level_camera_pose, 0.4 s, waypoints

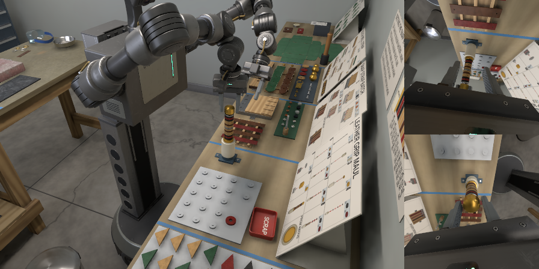R 81 561 901, 0 100 0, -99 0 14, 43. L 168 586 1038, -35 77 -54, 84 0 -54, 50. Base. Camera 787, -2 60 80, 100 3 0
R520640475500600500401500514043 L542646509465577446584500446050 B500500500

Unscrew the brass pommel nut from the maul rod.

R520640475500600500448500585043
